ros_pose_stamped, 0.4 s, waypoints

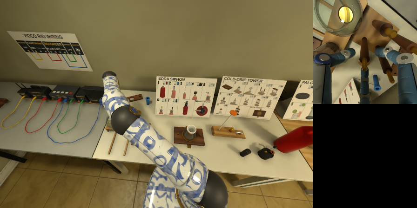R 485 446 964, 1 1 -100, 100 3 1, 46, tips 0 -30 146, 27 16 146, -27 15 146. Base. Camera 16 159 1601, 63 6 -77, 10 -100 0
pose: {position: {x: 0.4852, y: 0.4464, z: 0.9635}, orientation: {x: 0.698, y: 0.717, z: 0.004, w: 0.000}}
gripper: {position: 0.0458}
thumb: {thumb_x: 0.0000, thumb_y: -0.0305, thumb_z: 0.1462}
index: {index_x: 0.0274, index_y: 0.0156, index_z: 0.1458}
middle: {middle_x: -0.0268, middle_y: 0.0151, middle_z: 0.1461}
base: {forward: 0.0000, left: 0.0000, turn_left: 0.000}

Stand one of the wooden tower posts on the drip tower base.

pose: {position: {x: 0.4843, y: 0.4465, z: 0.9542}, orientation: {x: 0.697, y: 0.717, z: 0.005, w: 0.000}}
gripper: {position: 0.0395}
thumb: {thumb_x: 0.0000, thumb_y: -0.0290, thumb_z: 0.1465}
index: {index_x: 0.0248, index_y: 0.0141, index_z: 0.1466}
middle: {middle_x: -0.0253, middle_y: 0.0149, middle_z: 0.1463}
base: {forward: 0.0002, left: 0.0000, turn_left: 0.000}
